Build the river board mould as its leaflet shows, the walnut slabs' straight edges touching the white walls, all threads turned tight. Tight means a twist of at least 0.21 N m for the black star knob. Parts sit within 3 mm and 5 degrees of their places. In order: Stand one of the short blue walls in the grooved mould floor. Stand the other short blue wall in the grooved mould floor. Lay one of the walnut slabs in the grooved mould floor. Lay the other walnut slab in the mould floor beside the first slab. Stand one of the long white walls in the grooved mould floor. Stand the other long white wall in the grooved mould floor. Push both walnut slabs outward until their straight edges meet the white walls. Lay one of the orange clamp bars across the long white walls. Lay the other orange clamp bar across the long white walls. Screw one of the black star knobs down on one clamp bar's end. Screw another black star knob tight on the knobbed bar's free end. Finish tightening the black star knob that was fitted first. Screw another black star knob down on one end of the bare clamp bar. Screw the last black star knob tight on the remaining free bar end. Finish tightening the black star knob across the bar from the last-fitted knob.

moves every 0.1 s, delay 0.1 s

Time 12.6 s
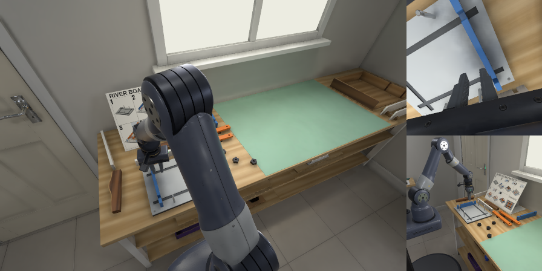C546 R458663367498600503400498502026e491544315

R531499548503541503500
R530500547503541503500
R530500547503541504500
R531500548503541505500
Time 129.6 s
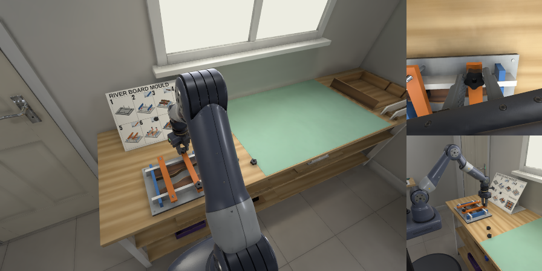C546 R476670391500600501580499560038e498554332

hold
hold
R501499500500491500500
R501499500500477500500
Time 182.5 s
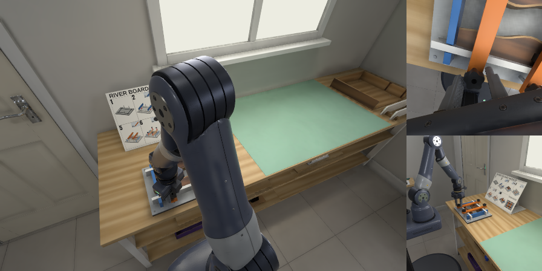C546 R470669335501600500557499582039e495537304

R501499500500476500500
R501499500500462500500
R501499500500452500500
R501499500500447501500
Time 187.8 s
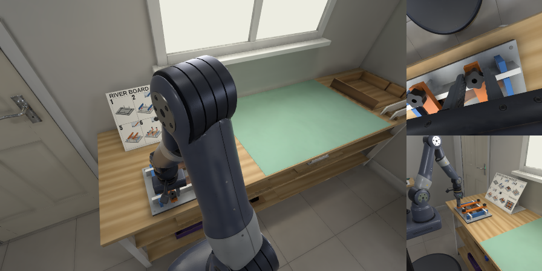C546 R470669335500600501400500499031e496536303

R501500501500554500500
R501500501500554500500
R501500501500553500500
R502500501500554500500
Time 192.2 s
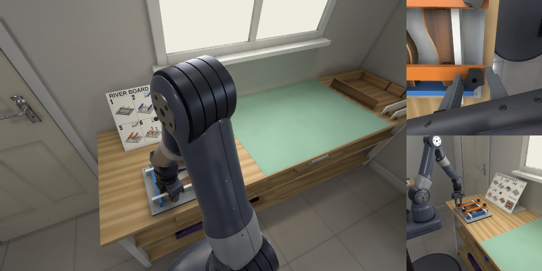C546 R470669335500600499584500446039e496537304

R501499499501460500500
R501499500501477500500
R501500500500492500500
hold
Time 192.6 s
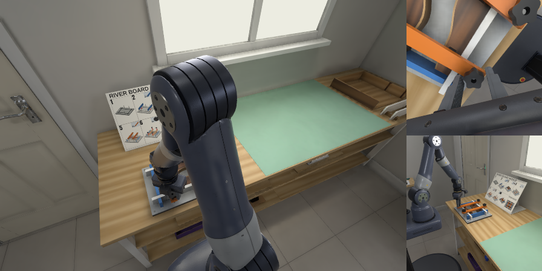C546 R470669335500600500596500472039e496537304

R500500500500500500461
hold
hold
hold
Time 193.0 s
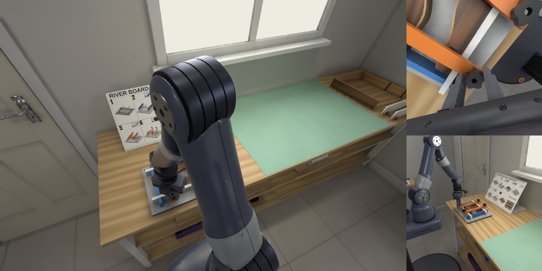C546 R470669335500600500596500472031e495537304

R501499499500503500500
R501499499500517500500
R501499499500532500500
R501499500500544500500
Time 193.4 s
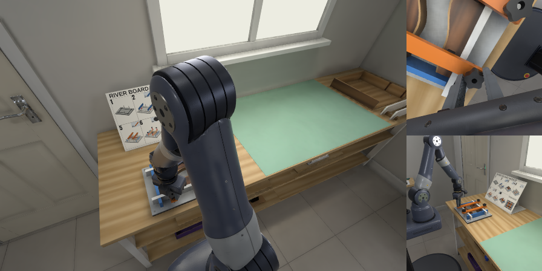C546 R470669335500600500582500442031e496537303

R501499500500550500500
R501499500500553500500
R501499500500554500500
R501499500500554500500
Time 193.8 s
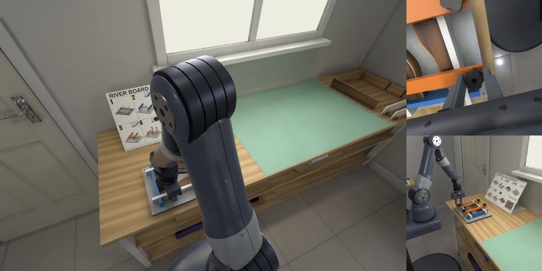C546 R470669335500600500526500404031e496537304

R501499500500554500500
R501499500500553500500
R500499500500554500500
R501499500500554500500
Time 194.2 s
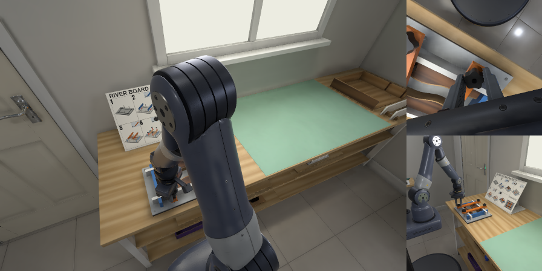C546 R470669335500600500439500421031e496537304

R501499500500553500500
R501499501500553500500
R501499501500554500500
R501499501500554500500
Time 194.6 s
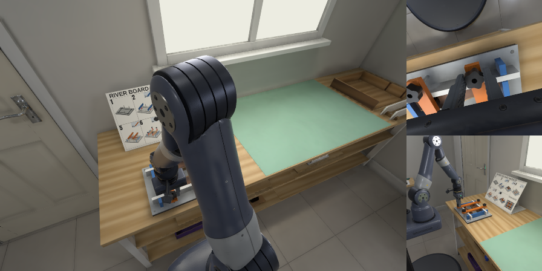C546 R470669335500600500402500478031e496537304

R501499501500554500500
R501499501500554500500
R501499501500554500500
R501499501500554500500
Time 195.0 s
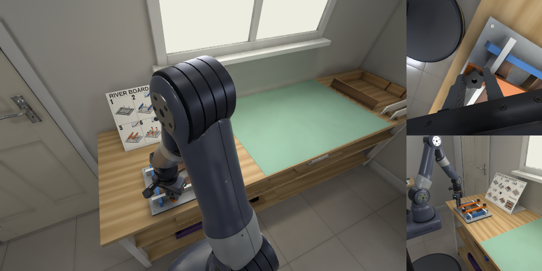C546 R470669335500600501417500556031e496537304

R502499501500554500500
R502499501500553500500
R502499501500554500500
R502499500500555500500
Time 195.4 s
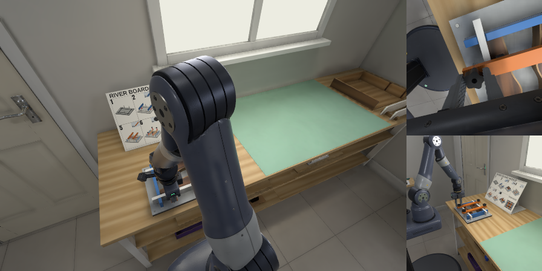C546 R470669335500600501493499600031e496537304

R502499500500553500500
R502499500500548500500
R502499500500539500500
R502499500500524500500
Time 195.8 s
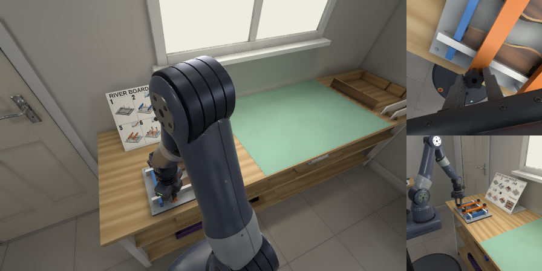C546 R470670335500600500551499586031e495537304

hold
hold
hold
R502499500500500500510
R502499500500500500508
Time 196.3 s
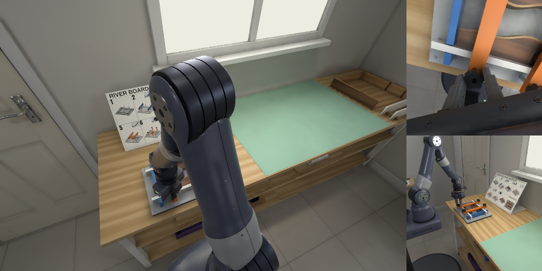C546 R470670335500600500557499582031e495537304

hold
hold
R501500500500491500500
R501500500500475500500
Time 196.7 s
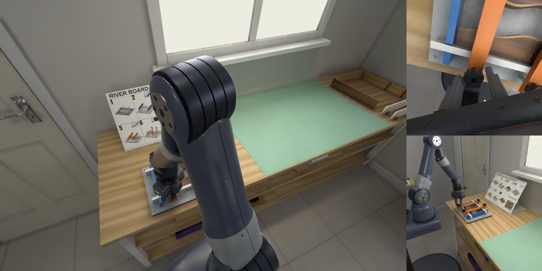C546 R470669335501600500553499585039e495537304

R500500500500460500500
R500500499500451500500
R501499499500447500500
R501499500500445500500
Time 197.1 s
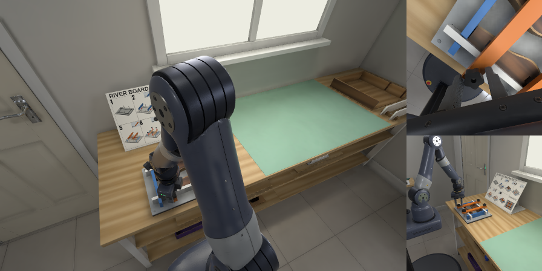C546 R470669335500600501487499599039e495537303

R501500500500446500500
R500500500500445500500
R501499500500445500500
R501499500500445500500
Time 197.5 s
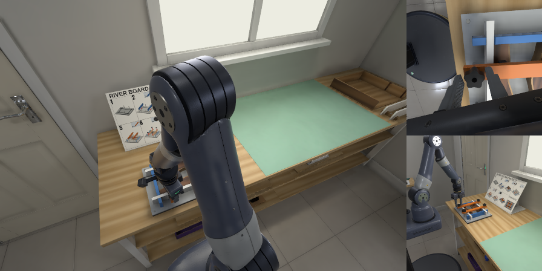C546 R470669335500600501425500566039e496537303

R501500500500446500500
R500500500500445500500
R500500500500446500500
R500499500500445500500
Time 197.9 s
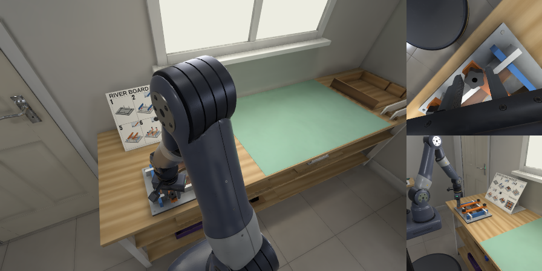C546 R470670335500600501402500480039e496537304

R501499500500446500500
R501499499500446500500
R501500499500446500500
R500500500500445500500
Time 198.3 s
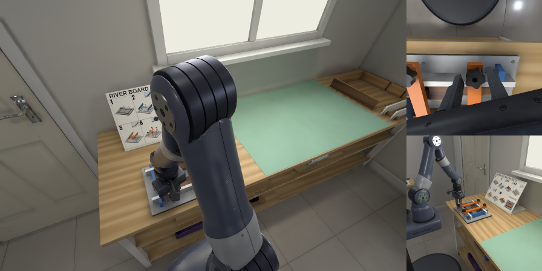C546 R470669335500600500448500415039e496537304

R501500500500445500500
R501500500500444500500
R501499500500445500500
R501499500500445500500
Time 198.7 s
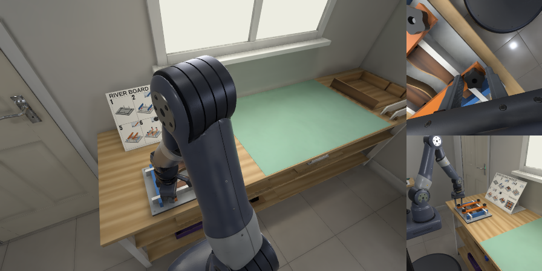C546 R470670335500600500517500401039e496537304

R501500500500449500500
R500500500500455500500
R500499499500468500500
R501499499500485500500
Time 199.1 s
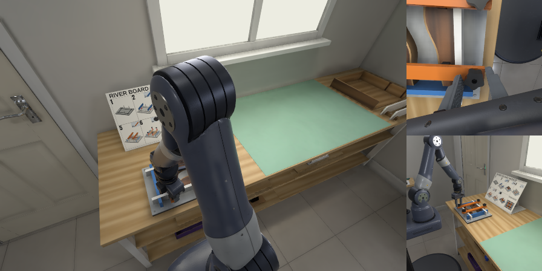C546 R470669335500600499580499440039e495537304

R501500500
hold
R500500500500500501461
hold
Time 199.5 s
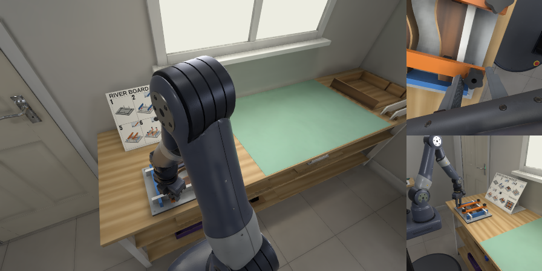C546 R470670335500600499582500442035e495537304

R501499500
hold
R501499500500509500500
R501499500500524500500
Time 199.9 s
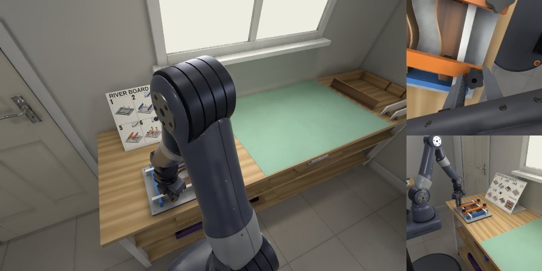C546 R470670335500600499581500441030e496537304

R501499500500538500500
R501499500500548500500
R501499500500552499500
R501499500500553499500
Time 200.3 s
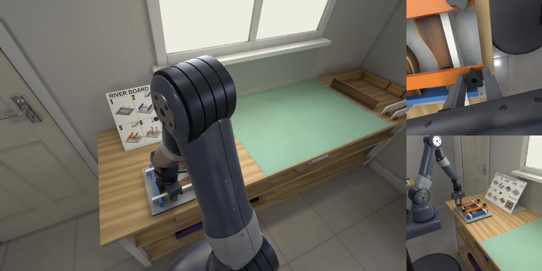C546 R470670335499600500533500406030e496537304

R501499500500553500500
R501499500500553500500
R501499500500553500500
R501499500500553500500
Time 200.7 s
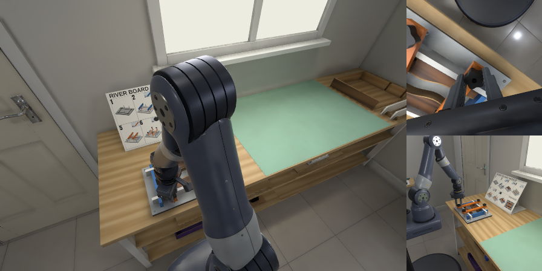C546 R470670335499600500447500415030e496537304

R501499500500554500500
R501499500499554500500
R501499500499554500500
R501499500500553500500
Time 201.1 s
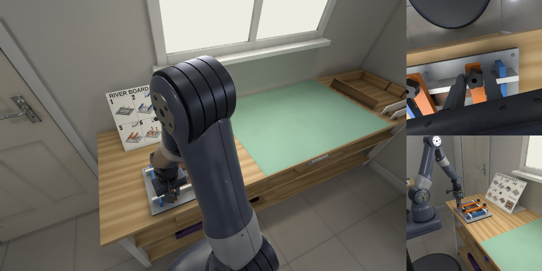C546 R470670335500600501405500470030e496537304

R501499500500553500500
R501499500500553500500
R501499500500554500500
R501499500500553500500
